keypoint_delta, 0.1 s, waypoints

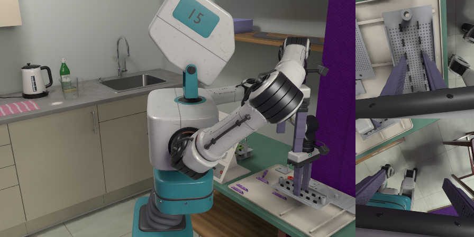R 312 415 968, 0 100 0, 6 0 -100, 128. L 441 714 1175, 1 100 0, -81 0 -58, 37. Base. Camera 821, -1 34 94, 100 2 0

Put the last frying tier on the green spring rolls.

R500501501501499500501499500 L489476594507500509491499497 B500500500
